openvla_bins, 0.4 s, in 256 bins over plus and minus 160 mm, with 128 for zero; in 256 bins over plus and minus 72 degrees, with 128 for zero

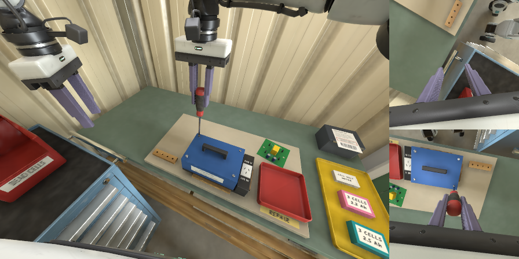R 18 -91 415, 0 70 71, -92 -29 28, 29. L -301 -39 377, 1 70 71, 21 70 -69, 54. Base. Head 8 45. Camera 497, 0 -71 -71

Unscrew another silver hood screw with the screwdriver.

128 130 130 128 182 182 0 128 128 128 128 128 128 107 128 128 128 128 128
